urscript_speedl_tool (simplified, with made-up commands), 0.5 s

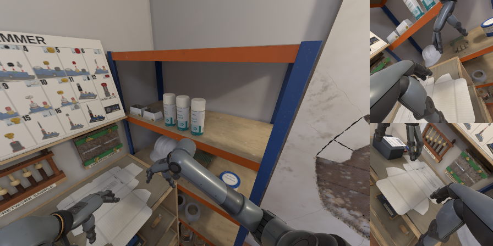R -108 497 413, -2 100 3, -96 -2 28, 96, tips 17 -13 122, 29 106 123, 6 107 125, -18 107 121. L -278 492 266, 8 98 21, -17 22 -96, 96, tips 17 13 122, 29 -106 123, 6 -107 125, -18 -107 121. Base. Head -30 26. Camera 685, 0 44 90, 100 0 0

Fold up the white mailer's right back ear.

right: speedl(in_tool([0.000, -0.001, 0.000, 0.00, 0.00, 0.00]), a=5)
right: rq_move(0)
right: set_thumb([0.000, 0.000, 0.000])
right: set_index([0.000, 0.000, 0.000])
right: set_middle([0.000, 0.000, 0.000])
right: set_ring([0.000, 0.000, 0.000])
left: speedl(in_tool([0.000, 0.000, 0.000, 0.00, 0.00, 0.00]), a=5)
left: rq_move(0)
left: set_thumb([0.000, 0.000, 0.000])
left: set_index([0.000, 0.000, 0.000])
left: set_middle([0.000, 0.000, 0.000])
left: set_ring([0.000, 0.000, 0.000])
set_base([0.194, 0.020, 0.424])
set_head([0.00, 0.00])
